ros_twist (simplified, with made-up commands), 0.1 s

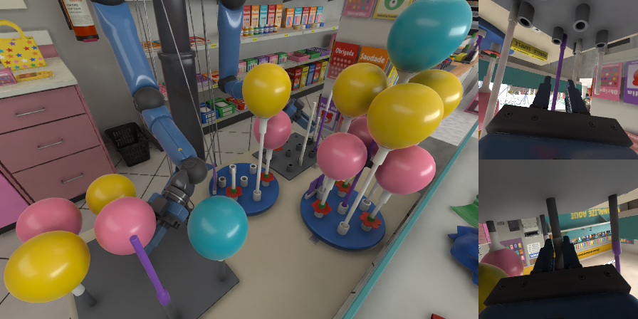R 717 -252 850, 60 -73 -33, 77 64 0, 21. L 456 398 897, 54 63 -55, -76 65 0, 30. Base. Camera 1042 -146 1314, -73 30 -62, 37 93 1

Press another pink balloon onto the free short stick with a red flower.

right_twist: {linear: {x: -0.002, y: 0.004, z: -0.002}, angular: {x: 0.00, y: 0.00, z: 0.00}}
right_gripper: {position: 0.000}
left_twist: {linear: {x: 0.000, y: 0.000, z: 0.000}, angular: {x: 0.00, y: 0.00, z: 0.00}}
left_gripper: {position: 0.030}
cmd_vel: {linear: {x: 0.000, y: 0.000}, angular: {z: 0.00}}
